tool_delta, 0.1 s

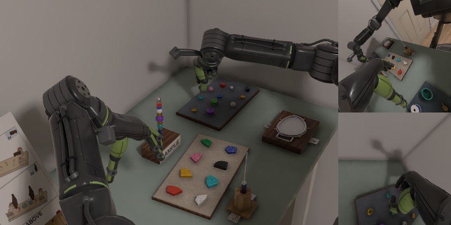R 71 735 1174, -1 100 -1, -12 0 99, 13, tips 18 27 106, 18 66 107, 6 43 74, -10 40 66, -22 39 59. L -89 617 694, 2 100 -1, -83 1 -56, 96, tips 15 12 123, 21 -106 124, 4 -106 125, -13 -107 122, -28 -104 102. Base. Camera 789, -2 57 82, 100 3 0

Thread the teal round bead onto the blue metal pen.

R496499516500500505500t500500500i500500500m500500499r500501500l500499500 L500500500 B500500500
